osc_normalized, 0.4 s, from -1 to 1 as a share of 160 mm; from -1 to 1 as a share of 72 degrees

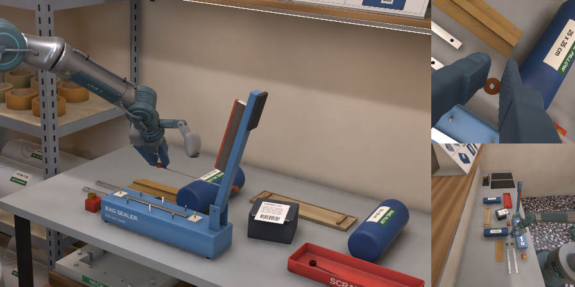R 529 -381 156, 58 -2 -82, 11 -99 9, 15. Base. Camera -1101 -1032 854, 90 28 -34, 31 -95 4

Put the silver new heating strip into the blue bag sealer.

[-0.136, 0.147, 0.000, 0.002, 0.001, 0.003, 0.99, 0.000, 0.000, 0.000]
